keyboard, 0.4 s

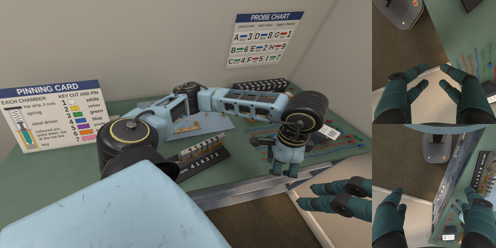R 218 212 0, 0 100 0, -51 0 86, 112, tips 19 -66 131, 19 66 131, -19 66 131, -19 -66 131. L 289 401 193, 22 97 -6, 26 0 97, 22, tips 18 19 131, 19 -19 131, -19 -19 131, -19 18 131. Base. Head 59 47. Camera 578, 0 73 68, 100 0 0

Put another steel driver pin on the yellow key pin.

L> a3 f3 w21 q2
